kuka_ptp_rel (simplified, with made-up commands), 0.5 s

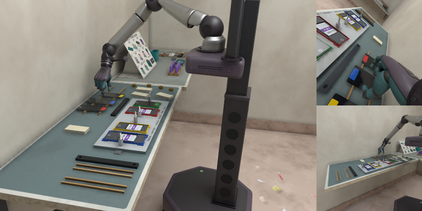R joints 15 72 30 74 10 44 -108, 573 141 64, 0 -1 -100, -12 99 -1, 41, tips 15 9 117, 15 85 118, 6 44 74, -10 40 66, -21 40 59. Torso joints 794. Base. Camera -148 1353 573, 31 -87 -39, -94 -34 1

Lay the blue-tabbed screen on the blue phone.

PTP_REL {A1 -0.46, A2 1.11, A3 -0.59, A4 -1.07, A5 0.57, A6 0.03, A7 -0.83}
GRIP(40.4)
